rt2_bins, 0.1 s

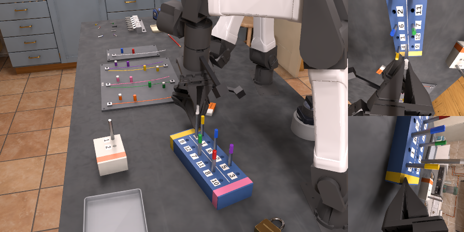R 321 31 48, 36 76 -53, 23 48 85, 0. L 326 91 145, 4 -16 -99, 98 17 1, 7. Camera 378 737 555, 1 -83 -56, -100 1 -2

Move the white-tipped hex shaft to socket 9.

0 128 128 128 128 128 128 255 134 126 127 128 128 131 255
